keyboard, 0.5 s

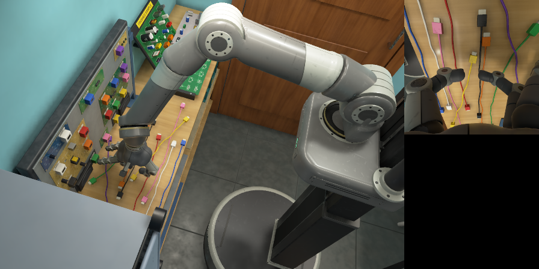R -115 1095 567, -3 100 1, -94 -3 35, 25, tips 0 -25 158, 30 125 157, 0 23 160, -30 125 157. Base. Camera 1946, 10 83 56, 99 -11 0

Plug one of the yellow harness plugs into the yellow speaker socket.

> a6 f34 s3 e8
